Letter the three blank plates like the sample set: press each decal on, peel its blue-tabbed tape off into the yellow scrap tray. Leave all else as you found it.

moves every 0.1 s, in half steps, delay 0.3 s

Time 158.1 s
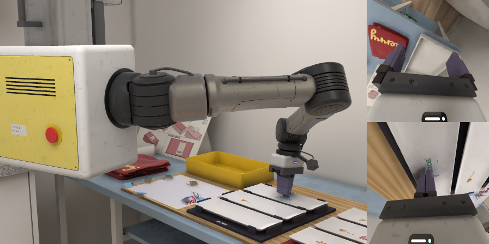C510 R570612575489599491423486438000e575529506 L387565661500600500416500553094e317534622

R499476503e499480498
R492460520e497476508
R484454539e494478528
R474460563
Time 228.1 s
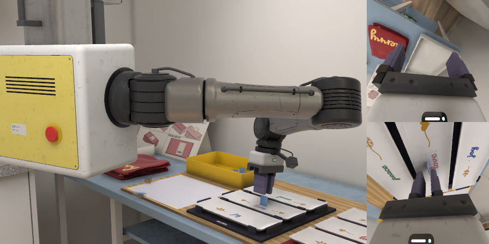C510 R551607559488599490424484437015e576535489 L387565661500600500416500553094e317533621

R496520497
hold
hold
R500500500500500500485
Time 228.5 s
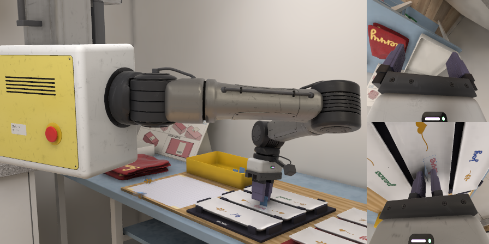C510 R550612558488599490424484437015e576537490 L387565661500600500416500553094e317533621

hold
hold
hold
hold
hold
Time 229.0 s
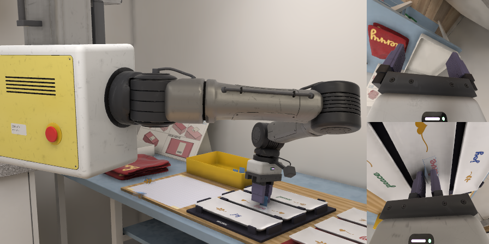C510 R550612558488599490424484437013e576537490 L387565661500600500416500553094e317533621

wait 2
R501498502
R504496503501500497500
R504496503
R504500503503498496500
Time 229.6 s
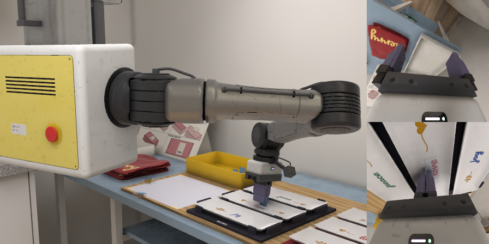C510 R550612558488599490424484437000e576537490 L387565661500600500416500553094e317533621

R504504503
R501508502
R500508500
R499508498
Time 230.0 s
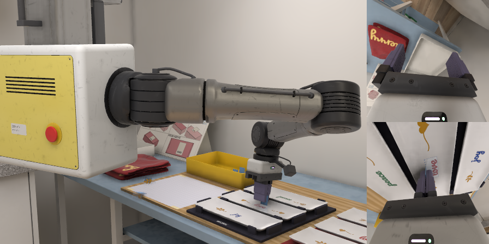C510 R551612559490599491424486436000e576537490 L387565661500600500416500553094e317533621

hold
R499506498
R499492498
R497476504
R493460522
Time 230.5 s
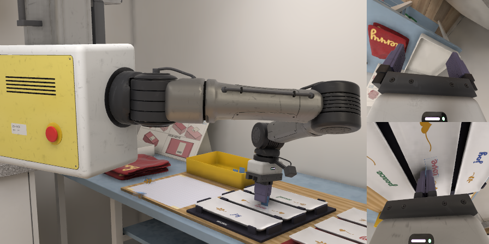C510 R551612559490599491424486436000e576537490 L388565661500600500416500553094e317533621

R487456545
R480464566e499482564 Le498500501
R474476581e495484583
R469482603
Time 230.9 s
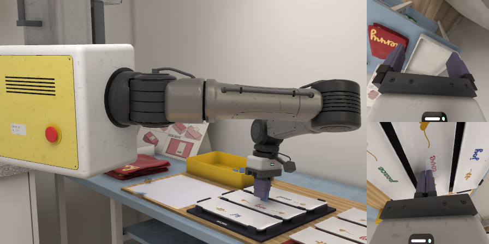C510 R550607562490599491424487436000e576535493 L387565661500600500416500553094e317533621

R463484622
R458486634
R455488633
R457488632e447500626
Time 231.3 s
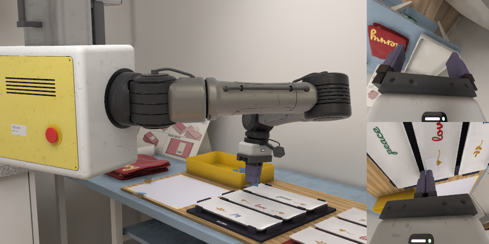C510 R544602580490599491424486436000e574534514 L387565661500600500416500553094e317534622

R459490631e438498621
R460492633
R459500631
R461512618
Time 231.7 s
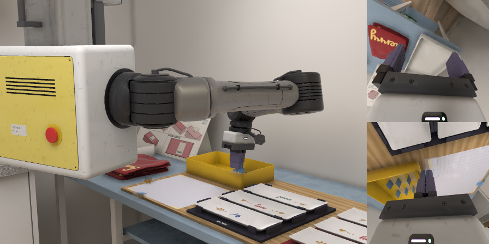C510 R537600604490599491424486436000e567534533 L387565661500600500415500553094e317533622

R468528601
R478552576502502499500
R486570552
R495568525e459540525
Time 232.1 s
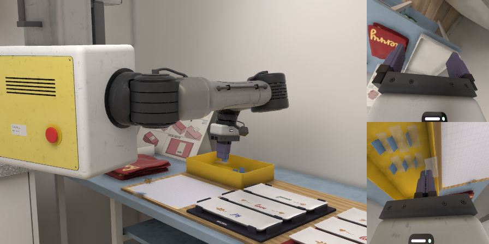C510 R528599630489599491424486436000e551537557 L387565661500600500416500553094e317533622

R500550509e479524511
R504526500e495510503
R504510498
R502502499500500500500
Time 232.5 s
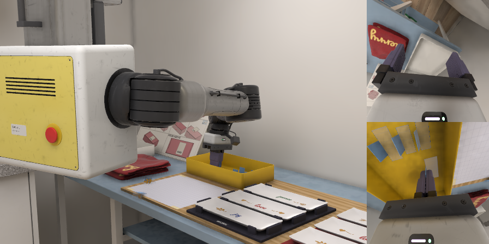C510 R524612643489599491424486437000e536546568 L387565661500600500416500553094e317534622

hold
hold
R502500499500500500515
hold
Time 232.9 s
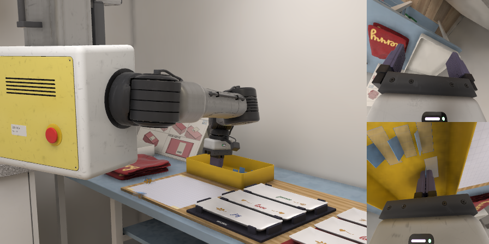C510 R525614642489599491424486437000e536547568 L387565661500600500416500553094e317534622

hold
hold
hold
hold
R501496502
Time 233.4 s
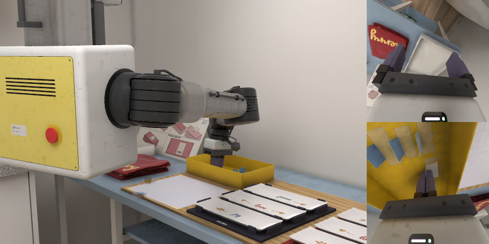C510 R525614642489599491424486437005e536547568 L387565661500600500416500553094e317534622

R502482504
R499464503
R476442497490504494500
R444432488480508488539
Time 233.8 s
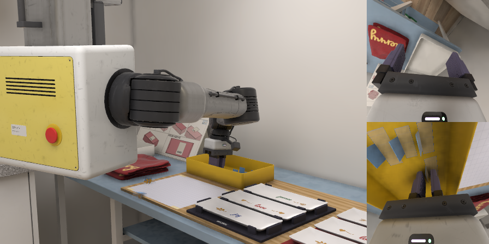C510 R525613643489599491424486437015e536546568 L387565661500600500416500553094e317534622

R401444481471512479500
R374468472464516473500e422470546
R358484464461518468500e401484553
R360488463463518467500e389498552
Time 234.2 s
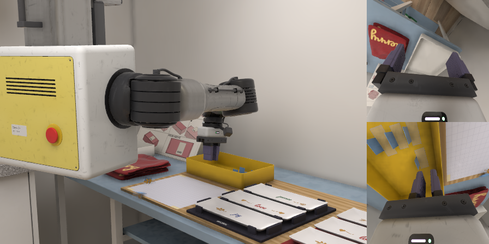C510 R518602641495598483420485441015e535541570 L388565661500600500416500553094e317534622

R362494462463518467500e376512547
R366498462463516467500
R381518460468514469500
R408538459476510474500
